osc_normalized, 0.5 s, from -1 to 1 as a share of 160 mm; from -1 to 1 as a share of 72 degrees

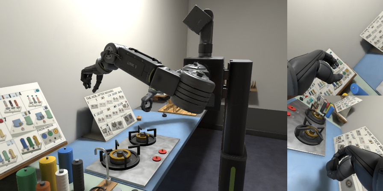R 444 -272 143, 1 0 -100, 58 81 1, 29, tips 13 17 104, 20 59 105, 6 59 105, -8 34 48, -18 34 44. L 440 380 406, 34 -9 -94, -91 24 -35, 22, tips 13 -22 104, 20 -56 105, 5 -56 105, -8 -34 55, -18 -33 50. Base. Camera -47 1081 555, 35 -91 -21, -93 -36 0

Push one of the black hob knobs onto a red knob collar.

[-0.251, 0.505, 0.005, 0.000, -0.002, 0.283, 0.64, 0.000, 0.000, 0.000, 0.000, 0.000, 0.000, 0.000, 0.000, 0.000, 0.000, 0.000, 0.000, 0.000, 0.000, 0.000, 0.000, 0.002, -0.001, 0.000, 0.000, 0.000, 0.47, 0.000, 0.000, 0.000, 0.000, 0.000, 0.000, 0.000, 0.000, 0.000, 0.000, 0.000, 0.000, 0.000, 0.000, 0.000, 0.000, 0.000, 0.000]
